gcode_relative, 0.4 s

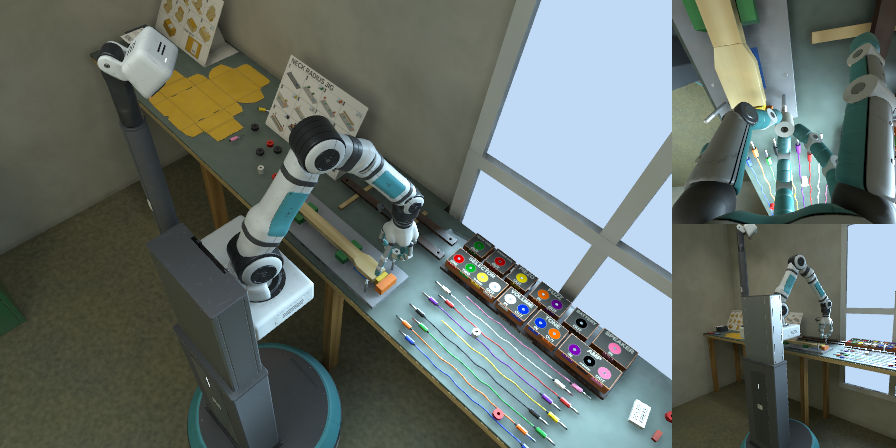R 485 -130 123, 0 0 -100, 47 -88 0, 21, tips 0 -18 146, 101 -33 139, 11 15 146, -11 15 146, -97 -32 140. Base. Camera -333 -663 1446, 44 44 -78, 73 -68 3

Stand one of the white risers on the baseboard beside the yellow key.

G91 G1 X-0.4 Y0.5 Z-3.3 A0.0 B0.0 C0.0 S6.5
